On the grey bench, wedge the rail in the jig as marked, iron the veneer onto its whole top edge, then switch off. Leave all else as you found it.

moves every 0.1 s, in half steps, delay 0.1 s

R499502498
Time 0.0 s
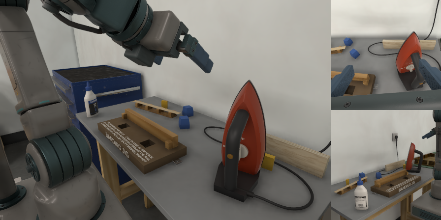C520 R512513347555551567575506434110e413474366

B495500500
B483500500
R495500497 B467500500
B454500500
B447500500
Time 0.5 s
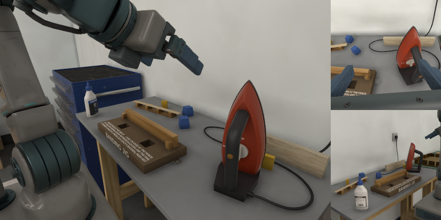C520 R502513340555551567575506434110e403474358

B447500501
B454500501
B467500500
B482500499
hold
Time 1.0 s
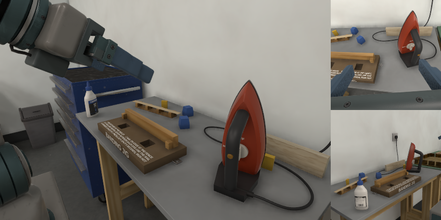C520 R485513327555551567575506434110e387474346

hold
hold
hold
hold
R500502502494494499500
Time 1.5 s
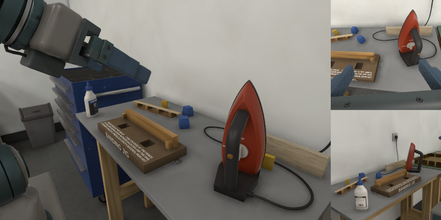C520 R486513328555551567575506434110e387474346

R503504505489488495500
R506506508483482492500
R508508510478476490495
R508508510475472492500
R508508510475472492488
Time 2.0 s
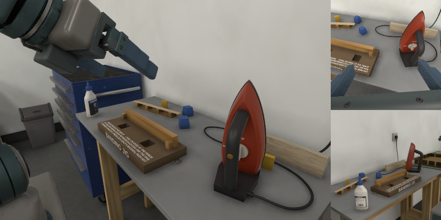C520 R488514330546559567586491449105e389473343

R508508510476474490500
R507508512474474489490
R508508510474472489500
R510508509476472490490
R510508509476472490500
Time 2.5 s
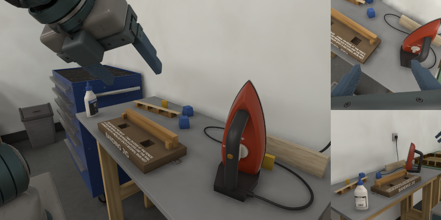C520 R490516333535570562593473476075e391472339

R508508510474474489491
R508510510474474489500
R510512509476474490493
R510512509476472490500
R510512509476472490495
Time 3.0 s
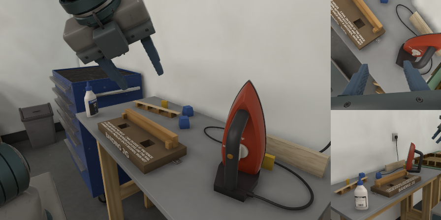C520 R493519336528580552592463508059e393471337

R510512509474472489500
R511514507474474489500
R511514507476474490500
R508512508476474490500
R511512507474474489500e518496500
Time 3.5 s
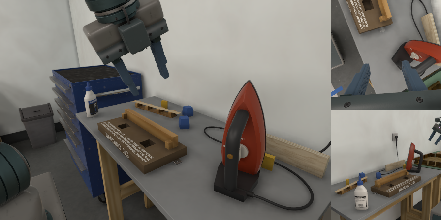C520 R497522339525589539582460539054e395471336

R511514507473472491500
R513514507475472492500
R511512507476474490500
R511512507474474489500
R511512507474472489500
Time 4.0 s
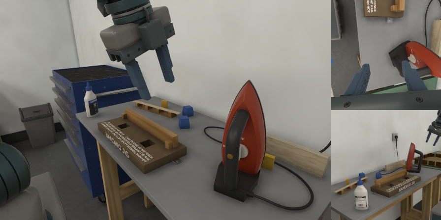C520 R500525341525594523565466568054e396470336

R515512508476472490500
R513512507476474490500
R512512509476474490500
R513512507476472490500
R513512507474472489500
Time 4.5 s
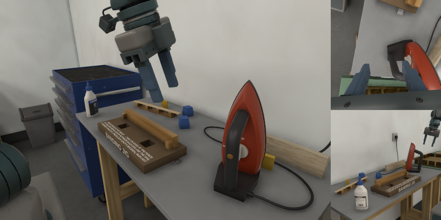C520 R504528344530595509542479588054e397470335

R513512507474474489500
R513512507474474489500
R515512508476472490500
R515512508476472490500
R513510507476474490500
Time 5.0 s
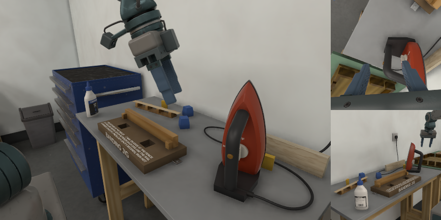C520 R508530347538592495517498599054e397470335

R513510507474474489500
R512510509474472489500
R514512510476472490500
R515510508476474490500
R515512508474474489500
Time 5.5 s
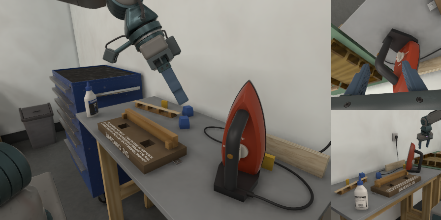C520 R513533349550586485493521598054e398470335

R514514510474472489500e517498506
R514514512476472490500e519498507
R514514510476474490500e520498503
R514514510476474490500e522498501
R514514510474472489500
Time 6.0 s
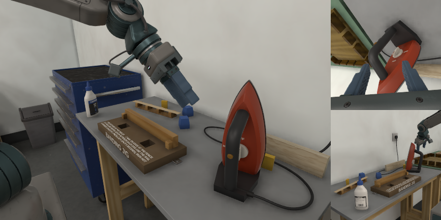C520 R517537353562576480473544585054e398470336

R514514512474472489500
R514516512476472490500
R514516510476472490500
R514514510474474489500
R512514509476474490500
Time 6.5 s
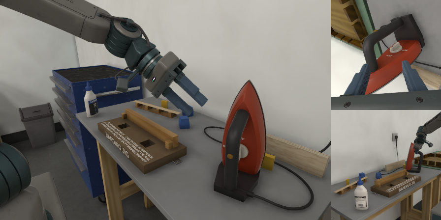C520 R522541356574565481459566563054e400470338

R512512511478476490500
R508510508481480493500
R505508505487486495500
R502504500493492496500
hold
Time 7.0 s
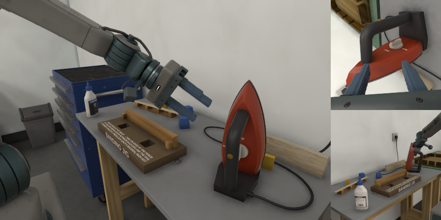C520 R524543359580557484454577545054e402470340

hold
hold
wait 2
R493498496
R493498494
hold
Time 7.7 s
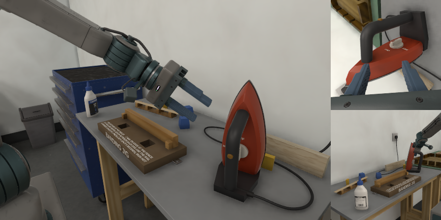C520 R524543359580557484455577545054e401470340

hold
R497500497
hold
R497504497501500504500
R499512496503500511500
R503522495505500520500
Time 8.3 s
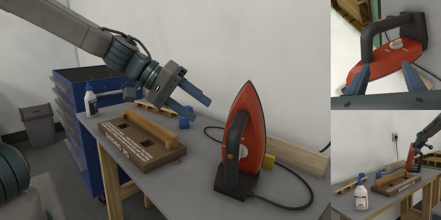C520 R524544359579559484453575546054e402470339

R506532493506500526500
R508540492504498526500
R513542491503498521500
R515540489
R515534489499500496500
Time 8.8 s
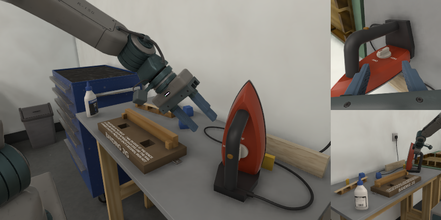C520 R527553357566574487438563548054e417468331

R514528491496500483500
R514524491494500474500
R523524491496500474500
R531528491497498479500
R537530491499500485500
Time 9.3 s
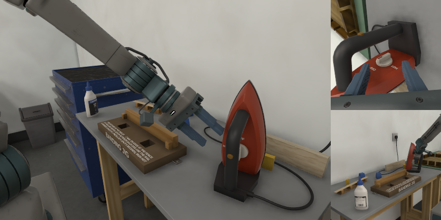C520 R533560355577562485450574545054e428469327

R535526492499500494500
R522516495
R507508496
hold
R499500498
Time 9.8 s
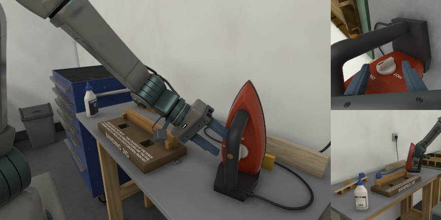C520 R539565354580559485453576545054e438471324

hold
R507506496
R520516493500500498500e557518479
R533524490500498498500
R537528491
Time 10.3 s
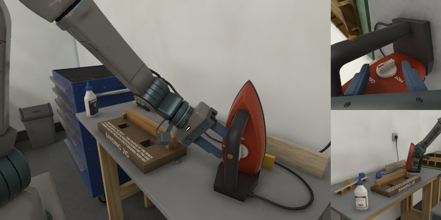C520 R543568353580558485453576545054e444473321

R535524492
R532524493
R522514493
hold
hold
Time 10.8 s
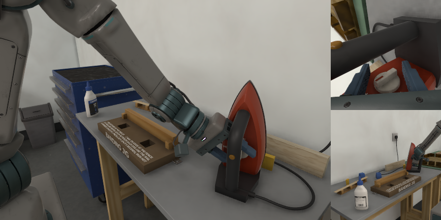C520 R550572352580558485453576544054e454477318

R498502500500500500460
R498502500500500500460
R499502498500500500460
R497500497500500500490
R497500497500500500490
R499500498497500495490
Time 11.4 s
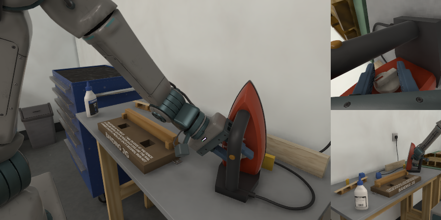C520 R550573352580558485453576544037e454477318

R499498498493502488500
R499498496488504481500
R499496496485506476479
R501496496484506473500
R500496498482506473500
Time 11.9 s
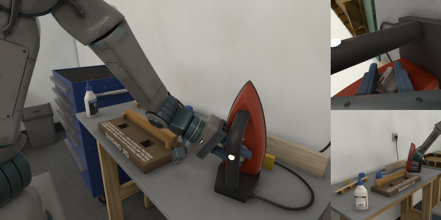C520 R551572352587543478467586538010e460480320

R500496498482506471497
R500496498482506471500
R500496498482506473500
R500496498482506473508e561546521
R499496498485504478500
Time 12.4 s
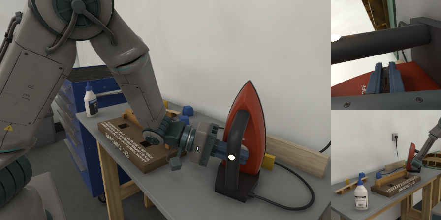C520 R551570351594515468493597524010e473489326

R499498496488504483500
R499500498494502490500
hold
R499502498500500500500
hold
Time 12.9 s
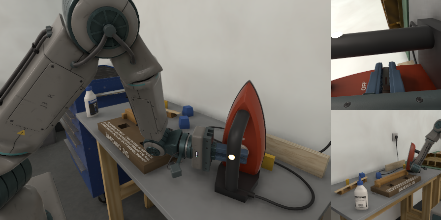C520 R551570351594502466504598517010e478493328

R499502498500500500540
R499502498500500500540
R499502498500500500535
R498500500
hold
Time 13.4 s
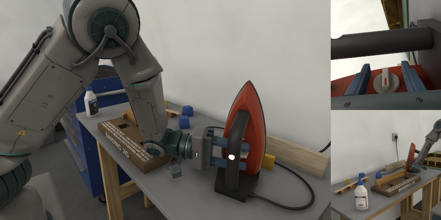C520 R551570351594502466504598517053e478493328

R485500504
R464500512
R439500522
R421500530
R424492535498498501500
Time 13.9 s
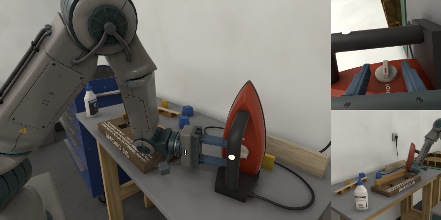C520 R540570355594502466504598517053e476491332

R440482537493496502503e488492524
R463466542487492503500
R484452550480486505500
R494438558474482506500
R497434563471480507503
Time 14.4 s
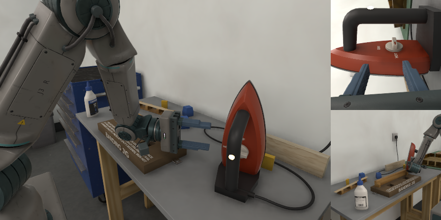C520 R531559368597501475499600503056e465483336

R498436567471478509500
R496442567471478509500
R497450565471480509500
R498460565471480509500
R497468565471478507500
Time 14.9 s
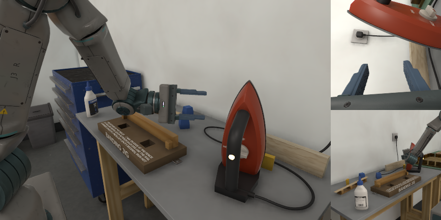C520 R530545386600505493493597475059e448475336

R497476565473478508500
R495484565473478510500e502502500
R495488565471478509500
R497494563471478509500
R497496565471478509500
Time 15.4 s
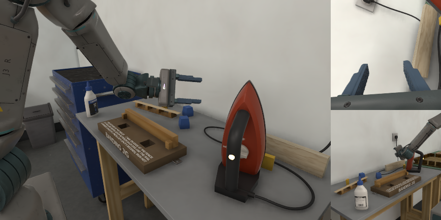C520 R530541404599514510493586449059e444474336

R495498565471478509500
R493500562471480507500
R493502564473480508500
R495504563473478510500
R495504563471478509500
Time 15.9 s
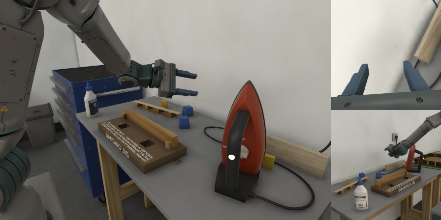C520 R528541421594526523499569427059e446475339

R493506562471478509500
R493508564471478509500
R494508560471478509500
R494514560471478509500e547526526
R493520562471478507500
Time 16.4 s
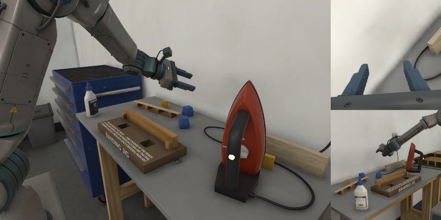C520 R527543438585541532510547412059e452478343

R493528562471478507500
R494534560471478509500
R492540558473480510500
R492546560473480510500
R492556560471478507500
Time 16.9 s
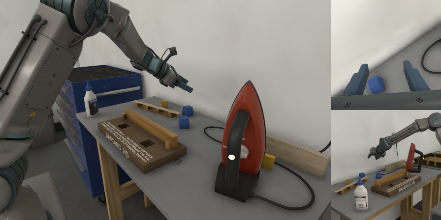C520 R525552455575557534525524406059e462486353

R494562558471478507500
R493566556471478507500e554570558
R493566556473480508500
R495556546478484507500
R494542534484488506500
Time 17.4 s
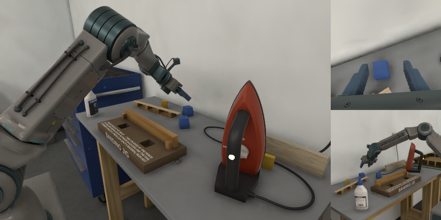C520 R524569470564570531541503409059e472501367

R496524517491492504500
hold
hold
R504512501
R511530505500500498500
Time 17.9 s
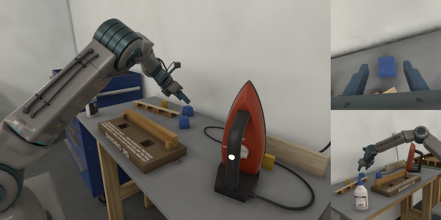C520 R524572473562572530544500410059e474505370

R517542506
R517542506
R515540506
R513532505
R506518501
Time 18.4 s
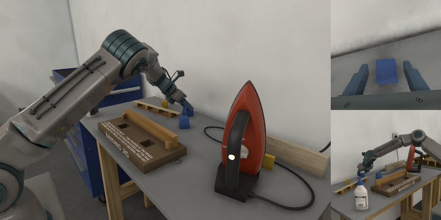C520 R528583475562572530544499410059e476511374

hold
hold
R498500500500502498460
R498500500500502498460
R496502499500500500460
R499500498500500500490
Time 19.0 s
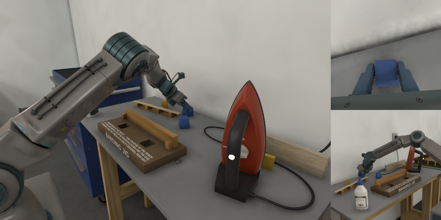C520 R528583476563572530543499410037e476511375

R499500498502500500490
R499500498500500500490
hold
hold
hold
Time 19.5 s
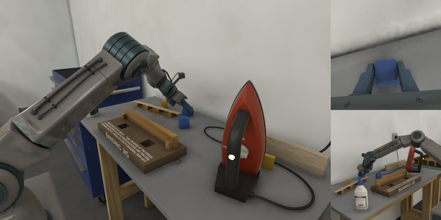C520 R529583476563572530543499410037e476511375

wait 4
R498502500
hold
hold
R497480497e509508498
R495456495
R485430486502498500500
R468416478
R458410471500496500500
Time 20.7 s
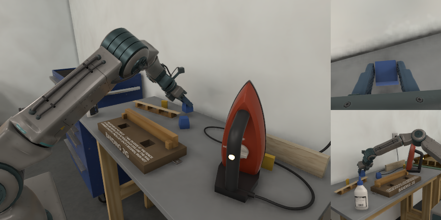C520 R527573474563572531544500410038e474504370

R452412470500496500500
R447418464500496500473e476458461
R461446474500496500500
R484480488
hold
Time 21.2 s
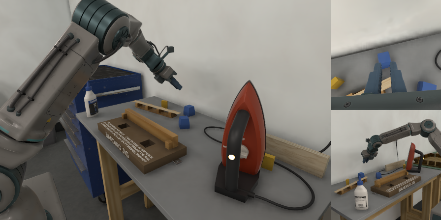C520 R516554467562571533547500412000e467493360

hold
hold
R509520504500496500516
R519540513500492500540
R532562522500486500533
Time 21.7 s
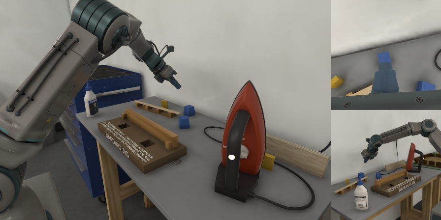C520 R517557468561572534549500413027e470495361

R535572525500484500520
R532566522500486500500
R523546516500490500500
R511522507
R504508501
